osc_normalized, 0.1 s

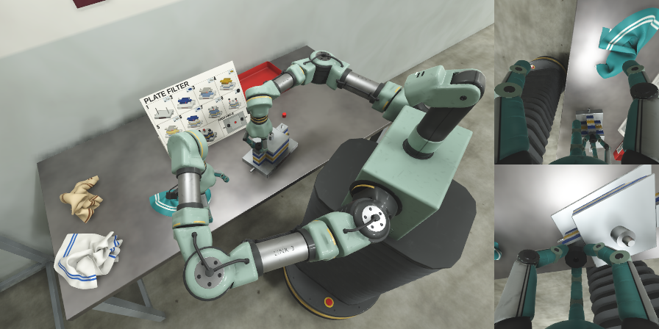R 474 56 131, 0 0 -100, -85 -53 0, 28, tips 0 -23 146, 19 10 147, -18 11 146. L 448 362 210, 0 0 -100, 93 38 0, 142, tips 0 82 147, 71 -41 147, -71 -41 147. Base. Camera 83 548 913, 39 -41 -82, -77 -63 -5

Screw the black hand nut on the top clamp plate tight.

[0.003, 0.001, 0.000, -0.001, -0.001, -0.089, 0.82, 0.000, 0.000, 0.000, 0.000, 0.008, 0.002, 0.000, 0.000, 0.000, 0.000, 0.000, 0.000, 0.000, 0.000, 0.000, -1.00, 0.000, 0.000, 0.000, 0.000, 0.000, 0.000, 0.000, 0.000, 0.000, 0.000, 0.000, 0.000]
